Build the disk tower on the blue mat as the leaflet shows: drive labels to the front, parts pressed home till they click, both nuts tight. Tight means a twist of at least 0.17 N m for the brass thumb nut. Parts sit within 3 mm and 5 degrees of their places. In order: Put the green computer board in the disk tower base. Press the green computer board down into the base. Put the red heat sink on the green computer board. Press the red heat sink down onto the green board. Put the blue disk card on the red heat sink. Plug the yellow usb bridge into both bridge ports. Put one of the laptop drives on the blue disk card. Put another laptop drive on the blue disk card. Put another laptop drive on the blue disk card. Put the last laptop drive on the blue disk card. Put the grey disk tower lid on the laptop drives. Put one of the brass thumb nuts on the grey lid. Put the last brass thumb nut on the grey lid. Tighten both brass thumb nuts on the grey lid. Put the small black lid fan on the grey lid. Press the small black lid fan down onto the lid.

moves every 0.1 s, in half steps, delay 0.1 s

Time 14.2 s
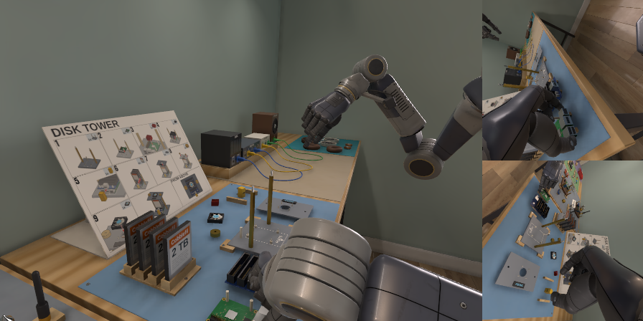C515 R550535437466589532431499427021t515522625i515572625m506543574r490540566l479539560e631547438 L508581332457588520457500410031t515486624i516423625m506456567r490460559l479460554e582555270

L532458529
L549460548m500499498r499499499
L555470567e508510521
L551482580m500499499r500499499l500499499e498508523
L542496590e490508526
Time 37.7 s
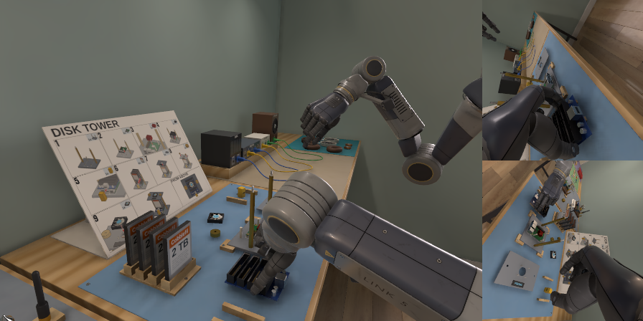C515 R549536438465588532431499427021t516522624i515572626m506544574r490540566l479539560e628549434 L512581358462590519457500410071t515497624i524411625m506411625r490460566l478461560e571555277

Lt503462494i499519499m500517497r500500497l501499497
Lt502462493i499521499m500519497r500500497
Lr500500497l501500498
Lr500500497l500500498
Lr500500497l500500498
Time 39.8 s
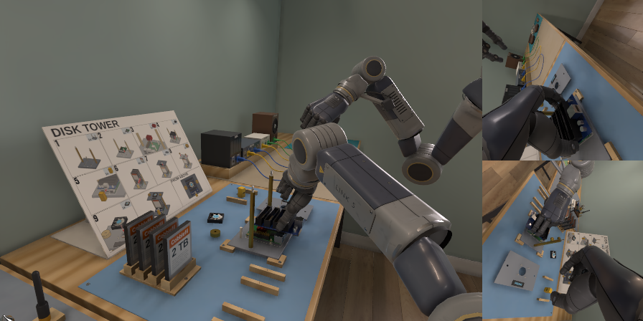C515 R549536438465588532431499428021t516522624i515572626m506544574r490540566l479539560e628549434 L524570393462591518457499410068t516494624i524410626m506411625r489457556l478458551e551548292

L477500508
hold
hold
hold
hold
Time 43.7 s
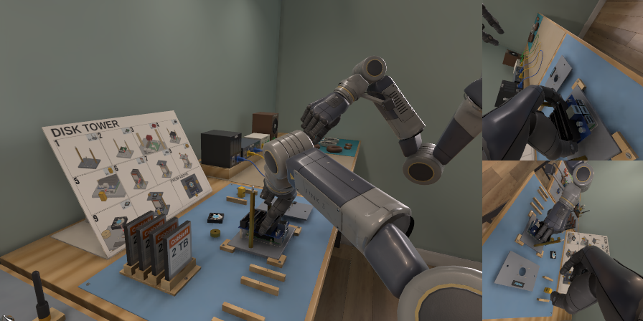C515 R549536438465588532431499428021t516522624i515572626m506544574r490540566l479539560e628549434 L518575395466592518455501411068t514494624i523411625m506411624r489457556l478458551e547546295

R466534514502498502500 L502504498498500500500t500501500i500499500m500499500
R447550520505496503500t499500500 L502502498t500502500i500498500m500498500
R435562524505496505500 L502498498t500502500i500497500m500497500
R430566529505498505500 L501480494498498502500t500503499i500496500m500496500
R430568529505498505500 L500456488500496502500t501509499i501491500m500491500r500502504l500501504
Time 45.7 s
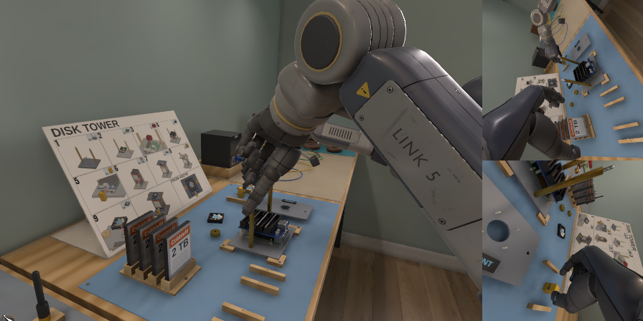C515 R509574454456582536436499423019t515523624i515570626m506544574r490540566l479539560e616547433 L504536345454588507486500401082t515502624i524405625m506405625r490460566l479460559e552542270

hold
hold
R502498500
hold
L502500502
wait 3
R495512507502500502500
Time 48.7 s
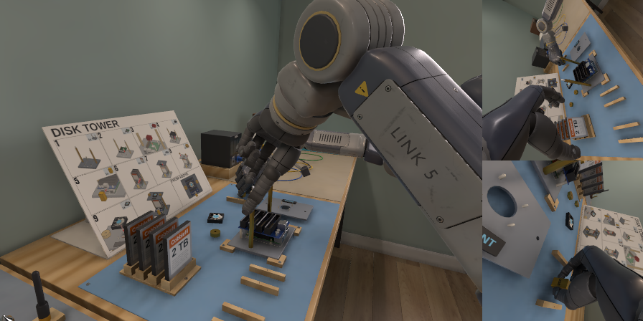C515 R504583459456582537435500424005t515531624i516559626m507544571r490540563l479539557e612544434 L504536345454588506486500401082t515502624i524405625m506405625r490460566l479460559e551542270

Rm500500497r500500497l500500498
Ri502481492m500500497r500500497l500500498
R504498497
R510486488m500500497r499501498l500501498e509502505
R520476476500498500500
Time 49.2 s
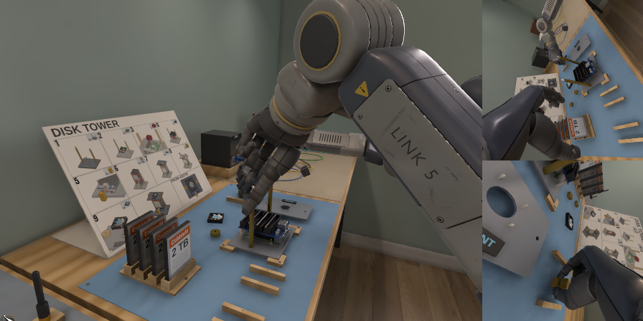C515 R504583459456582537435500424005t515531624i517558626m507544566r491540558l479539553e612545434 L504536345454588506486500401082t515502624i524405625m506405625r490460566l479460559e551542270

R537474455500496500500
R551476434500496500500t503519494m500501498r500501499l500501499
R559478422500496500500
R561480420500496500500
R561482420500496500500i502482493r500502499l500501499
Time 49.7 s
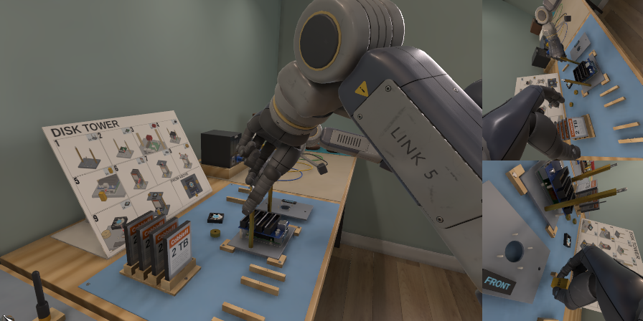C515 R514577445455582536437500422006t515531624i517558626m507545563r490541557l478541552e622552428 L504536345454589506486500401082t515502624i524405625m506405625r490460566l479460559e551542270

R559484420500494500500
R556488417500490500500
R554492413500488498500
R550496414500486498500
R547500412500484500500
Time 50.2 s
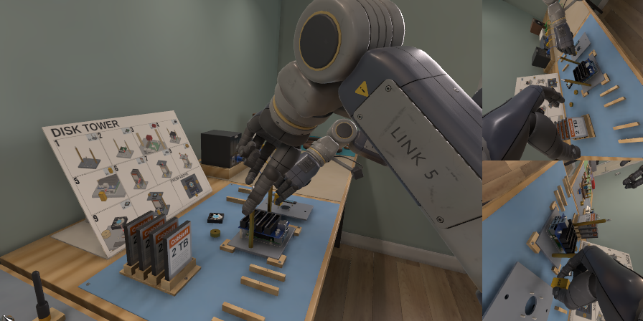C515 R529573422452581533443500418006t515531624i517558626m507545563r490543556l478542551e634560412 L504536345454589506486500401082t515502624i524405625m506405625r490460566l479460559e551542270

R541504409500484500500
R532506409500484498500
R510512411498488498500
R490518419498492500500
R479518439
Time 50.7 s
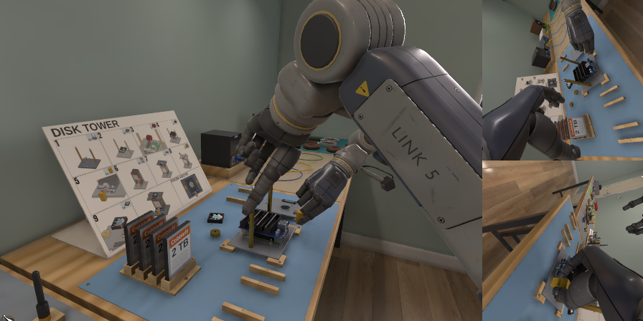C515 R537575395449582526455500411006t515531624i517558626m507545563r490543556l478542551e642562398 L504536345454588506486500401082t515502624i524405625m506405625r490460566l479460559e551541270

R477514461500498500500
R487506482
hold
R502498500
hold
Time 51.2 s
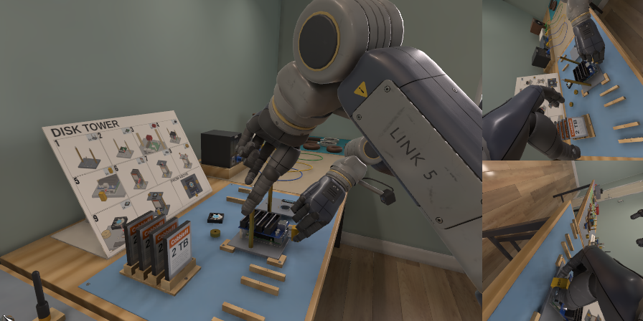C515 R533578388448582525457500410006t515531624i517558626m507545563r490543556l478542551e640562401 L504536345454589506486500401082t515502624i524405625m506405625r490460566l479460559e551541270

hold
R500498500499504504500
R500498500499508506500t504519494
R500498500499510506500
R500496500497508507500
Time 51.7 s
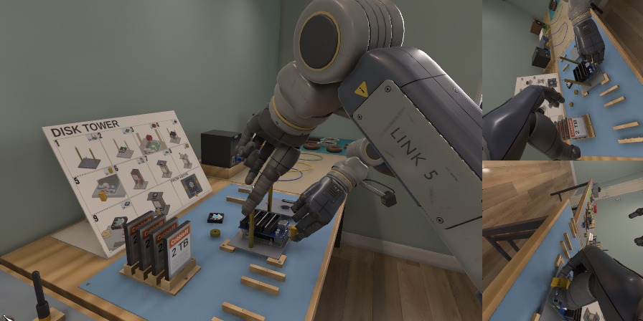C515 R533578388447581526454499411006t516531624i517558626m507545563r490543556l478542551e641562399 L504536345454589506486500401082t515502624i524405625m506405625r490460566l479460559e551542270

R498498502499506504500
R495500505
R492500503
R494498503
R496498503
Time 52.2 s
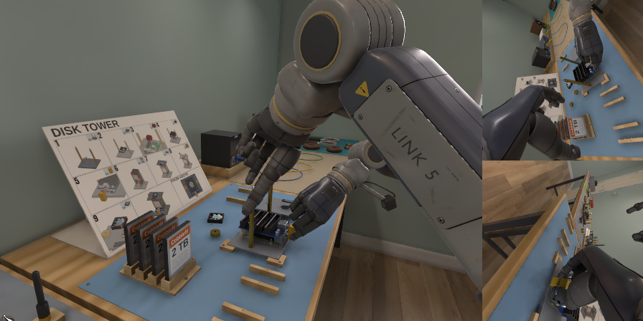C515 R531578388446580528450496413006t518531624i517558626m507545563r490543556l478542551e641562398 L504536345454589506486500401082t515502624i524405625m506405625r490460566l479460559e551542270

hold
hold
Rt499519494
R501498504
R508498501
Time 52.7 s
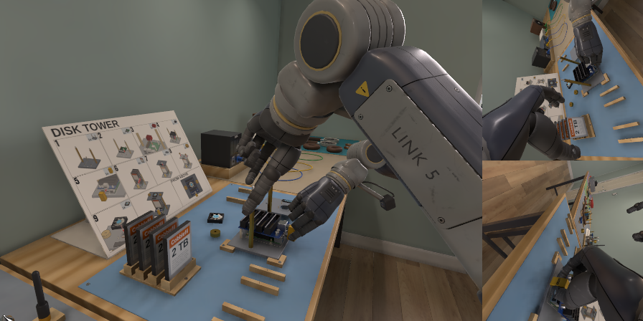C515 R531578388446580528450497413006t518531624i517558626m507545563r490543556l478542551e641562399 L504536345454588506486500401082t515502624i524405625m506405625r490460566l479460559e551541270

R514498498
R513498496
hold
hold
hold
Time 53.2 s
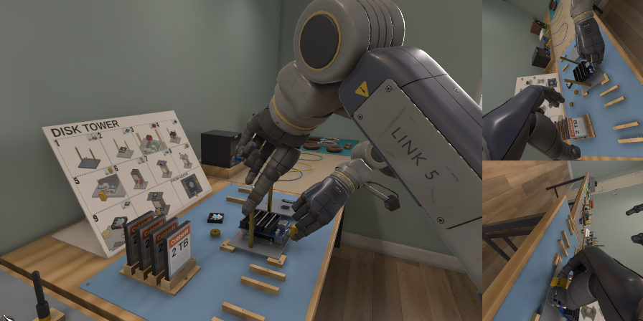C515 R533577388446579528450496413006t517531624i517559626m507545563r490543556l478542551e643562396 L504536345454588506486500401082t515502624i524405625m506405625r490460566l479460559e551541270

R502500502502496500500
R502500502502492500500
R502500502504490499500
R500500502504492497500
R498498500
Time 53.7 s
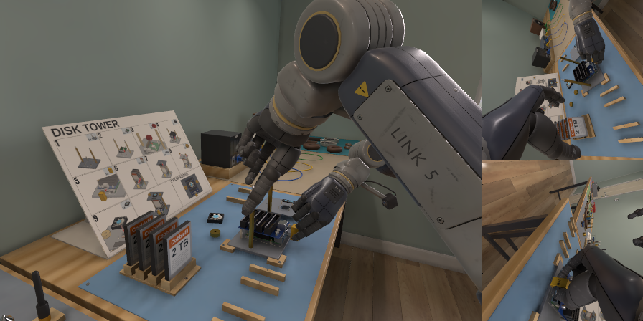C515 R533577388445579527455499411006t517531624i517559626m507545563r490543556l478542551e642562397 L504536345454589506486500401082t515502624i524405625m506405625r490460566l479460559e551542270

R496498503
R494500503
R493500505
hold
hold
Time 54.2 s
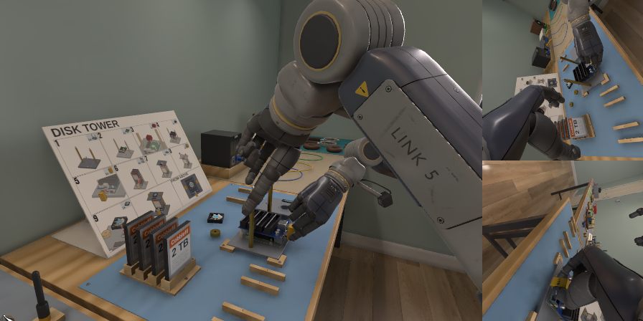C515 R531578389446580526456499410006t516531624i517559626m507545563r490543556l478542551e640562401 L504536345454589506486500401082t515502624i524405625m506405625r490460566l479460559e551542270

hold
hold
hold
R491500506500498500500t503528488i505471486m500500501r500500501l501499501
R478502512500496500500t504538480i507462477
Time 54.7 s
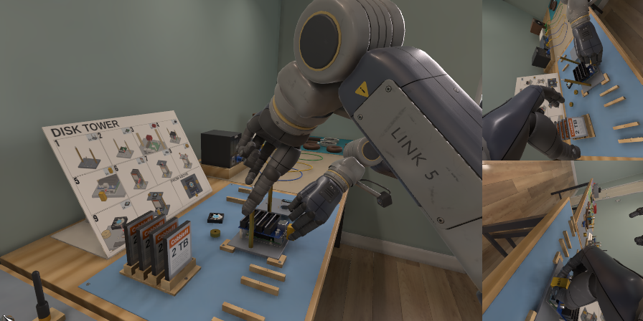C515 R531578389446580526456499410005t516532624i517559626m507545563r490543556l478542551e639562401 L504536345454589506486500401082t515502624i524405625m506405625r490460566l479460559e551542270

R475502517500494500500t505539480e473492543
R469504522500496502500t503539480i508462476r499500499e475490541
R471504521m500500499l500501499e481494528
hold
R477506516
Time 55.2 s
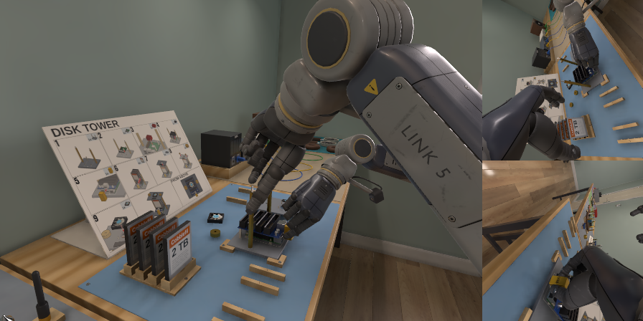C515 R528577390445581523460499408004t521532624i517558625m507545563r490543556l478542551e635560408 L506535345453588506486500401082t515502624i524405625m506405625r490460566l479460559e551541270

hold
hold
Lt500501500i499498500m500506499
R477506518 Lt500504500i496495500m499526492
Lt500508499i494492499m499546471
Lt500509499i493493499m500542455
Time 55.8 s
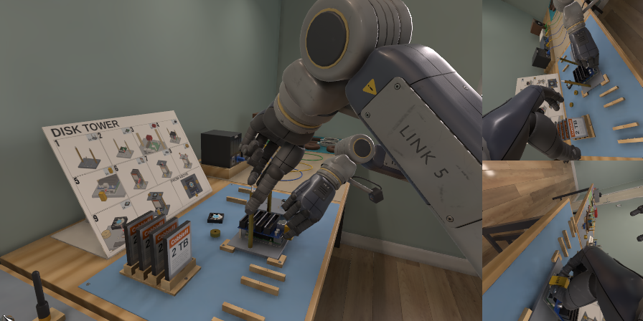C515 R528577390446581523460499408005t521532624i517557625m507545562r489543556l478542551e634560408 L505535345454588506486500401077t515504624i521400625m505424620r490460566l479460559e551541270

Li495495499m501522461
Lm501506479
Lm501501493
hold
R478506516t500531487i505470484 L492504503t500496501i500504501m500500499
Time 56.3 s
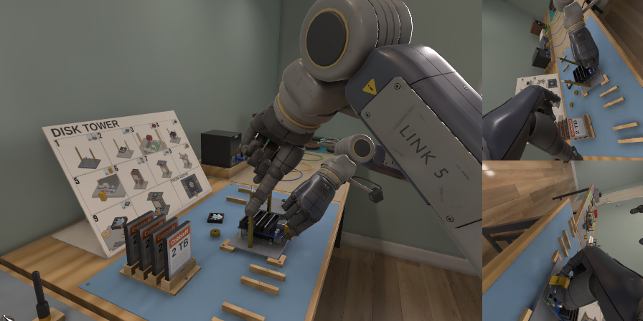C515 R528577390446581523460499408005t521532624i517557625m507545562r489543556l478542551e634560408 L505535345454588506486500401071t515512623i515396624m506457575r490460566l479460559e551541270

R488504510500502502500t499511497i501489496 L478514512500504500500t500490501i500505501
R497502505500500502500t500499500i500501500 L461524519500510500500t500492501i500505501
R496502503t500498500i500502500 L444534528500516500500t500494500
R500500502t500497500i500503500 L433540536500518500500i500498499
R512488500t500497499i500505500 L429542537500520500500i500496498e465476518
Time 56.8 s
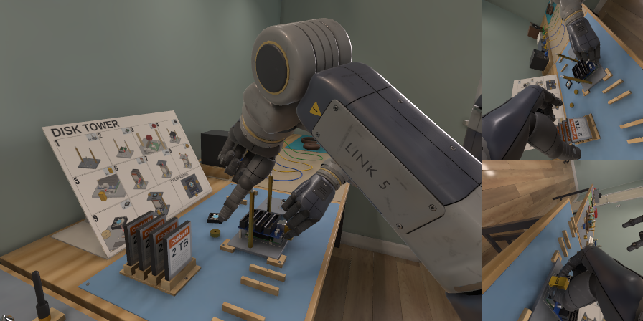C515 R528577390445580523461499408009t521528624i517558625m507545562r489543556l478542551e635561407 L493542351455589511476500403055t515502624i515407627m506457574r490460566l479460559e547540274

R524472498t497495500i499511501m500499505r500498504l500498503 L429542537500522500500i500496498
R526450510498502498500t495498500i498509500m500498507r500499504 L431540537500522502500i500496498
R522436533497506496500i498505500m500499508r500498507l501498506 L437538536500520502500t500496501i500495499
R522436557497510496500m500500506l501500504 L450530527500516502500t500481501i500511501m500500498r500500498l500500499
R525444571497512494500t499501500m500500502r500500504l501500502 L465520520502510502500t500501500i500496498m500499500r500500501l500501500
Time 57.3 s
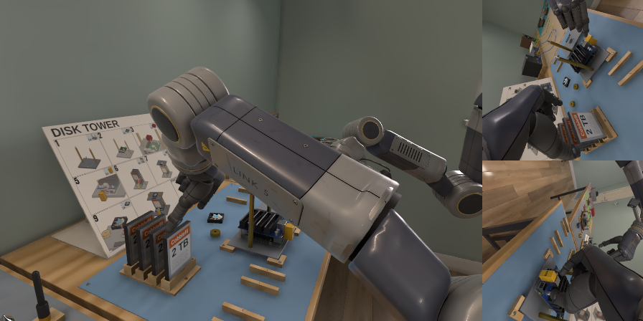C515 R534565396447582524457499410016t516525624i515569625m507543571r490540563l478540556e635560409 L475554360458589519458500409048t515495625i515407627m506456574r490460565l479460559e537533282

R524446577497514494500t499500500i500499500m499500502r500500502l500500502 L486510511i500496498m500500501r500500501
R524446577499514494500m499500502r500500502 L498500502i500493498m500500501
R526446575499514494500l500500502
R526448575497516494500r500500502
R524448577497516494500m500500501l501500501
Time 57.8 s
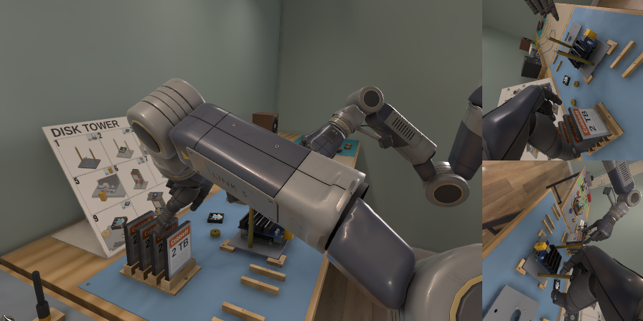C515 R540552415454584528446499416016t516525624i515569625m506543573r490541565l478540559e631558417 L473555362458588521457500410055t515501624i515405626m506456574r490460566l478461559e536532283

R524448577497514494500e486474559
R527450570497516494500
R530454564497518494500l500499500
R527462548497514494500
R520472533497510494500
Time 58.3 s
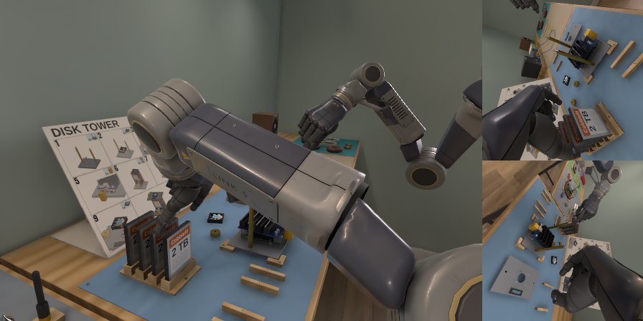C515 R547538434463587532434499425016t516525624i515569625m506543574r490540566l479539559e628551431 L473555362458588520457500410056t515501624i515405626m506456574r490460566l478461559e536532283

R511486514
R505496503500502500500
hold
hold
L502514498498502500500
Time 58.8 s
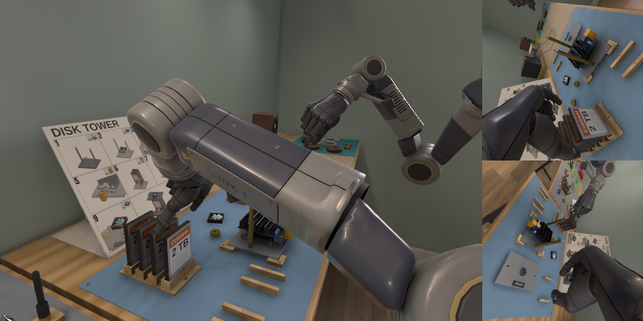C515 R549536437466588532431500427016t516525624i515569625m506543574r490540566l478539559e628549434 L473555362458588520457500410056t515501624i515405626m506456574r490460566l478461559e536532283

L502530498
L502534498
L502528500
L502516500
hold
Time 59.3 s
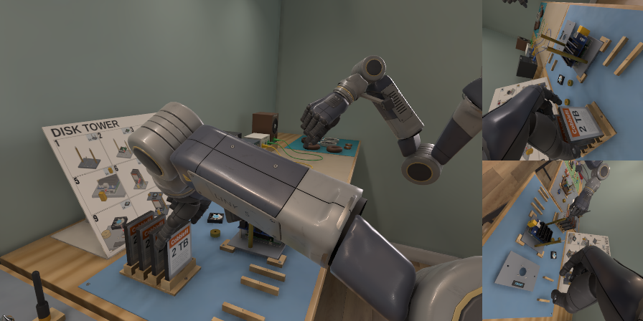C515 R549536437466588532432500427016t516525624i515569625m506543574r490540566l478539559e628549434 L473562362458589520456500410056t515501624i515405626m506456574r490460566l478461559e538534284

hold
Lt500496500i500503500
Lt500488500i500511500
Lt500488500i500511500
Lt500489500i500510500
Lt500495500i500504500r500500499
Lt501483499i501516499m500500497r500500497l501499498
Lt502471497i503528497
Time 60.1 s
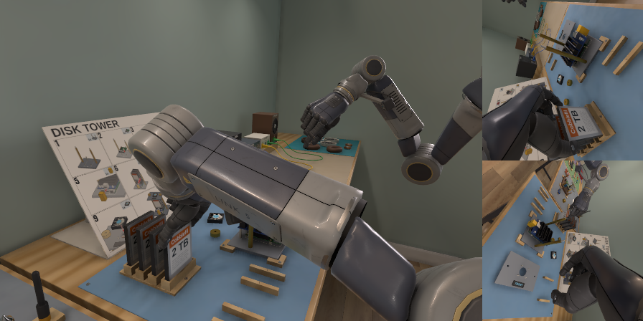C515 R549536437466588532432500427016t516525624i515569625m506543574r490540566l478539559e628549434 L473562362458589520456499410044t515493624i515412625m506456574r490460566l478461559e538534284

Lt502468496i503531496m500500497r500500497l501499497
Lt502466494i503533494m500500497r500500497
Lm500500497r500500497l500500498
Lm500500497r500500497l500500498
Lm500500497r500500497l500500498
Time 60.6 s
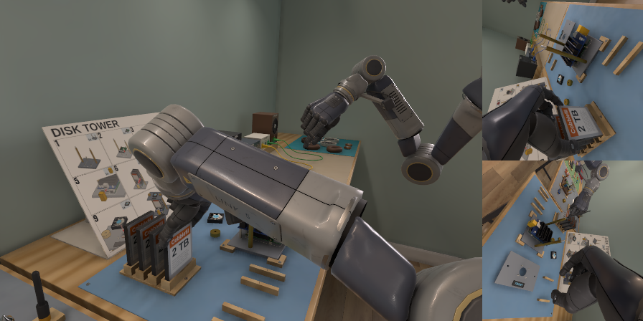C515 R549536437466588532432500427016t516525624i515569625m506543574r490540566l478539559e628549434 L473562362458589520456500410042t515492625i516413625m506456569r490460561l479460555e538534284

hold
L502496500m500500497r500499497l500499498
L502480500
L504464501m500500497l500499498
L519458513e489486496
L537462528t503467494m500499498r500499499l500499499
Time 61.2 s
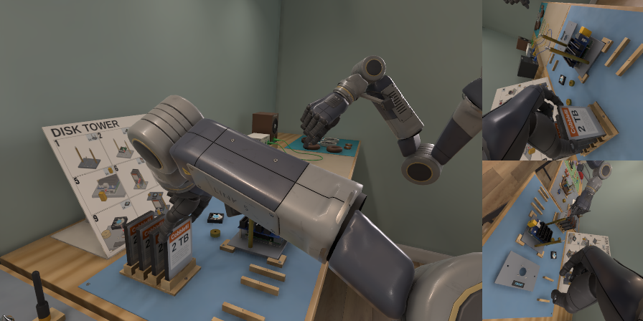C515 R549536437466588532432500427016t516525624i515569625m506543574r490540566l478539559e628549434 L473558362458589520456499410042t515492625i516413625m506456564r490459557l478459552e537533284

L555466545
L565468559
L569468567r500498499
L568470571
L564476574e486490535
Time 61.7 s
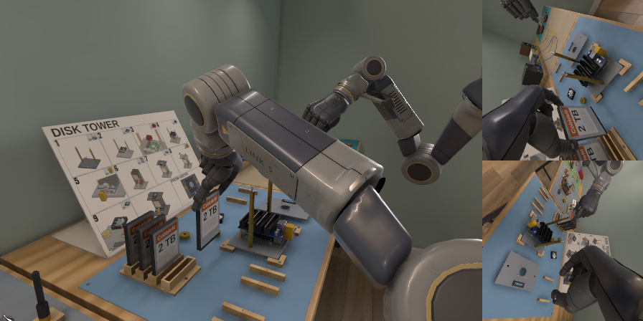C515 R549536437466588532432500427016t516525624i515569625m506543574r490540566l478539559e627549434 L489549377458589520456499410042t516492625i516413625m506455562r490457556l478458551e536533288

L560482577e485488539
L558494575e490492545
L553504572
L542510555
L531510537
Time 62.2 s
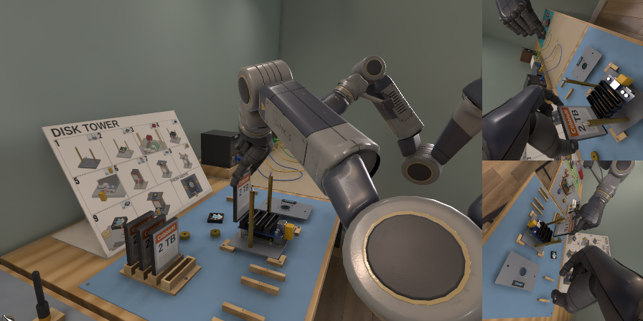C515 R549536438466588532432500427016t516525624i515569625m506543574r490540566l478539559e627549434 L503547395458589520456499410042t516492625i516413625m506455562r490457555l478458551e533531297

L517504517
hold
hold
hold
hold
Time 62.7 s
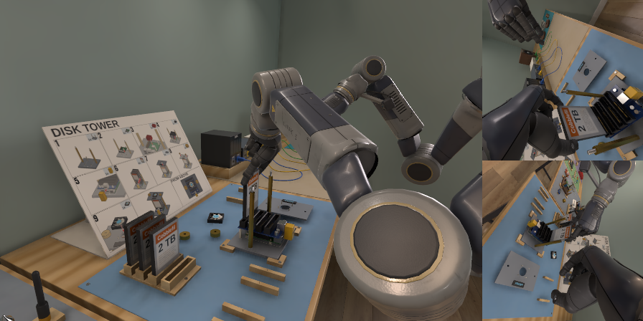C515 R549536437466588532432500427016t516525624i515569625m506543574r490540566l478539559e628549434 L507548401458589520456499410042t516492625i516413625m506455562r490457556l478458551e534532301

hold
hold
L499498496
hold
hold
